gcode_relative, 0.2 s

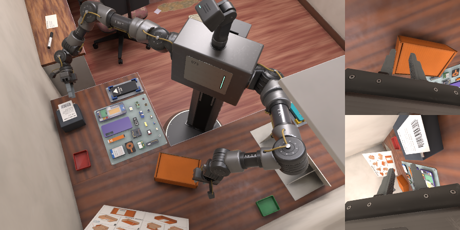R 394 -640 135, 68 59 -45, -39 -23 -89, 36. L 510 164 144, 4 -14 -99, 27 -95 14, 30. Base. Camera 835 137 1352, -42 -18 -89, -44 90 3

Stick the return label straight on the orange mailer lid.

T1 G91 G1 X-1.7 Y-6.5 Z-1.9 A0.4 B-0.9 C-0.3 S35.6
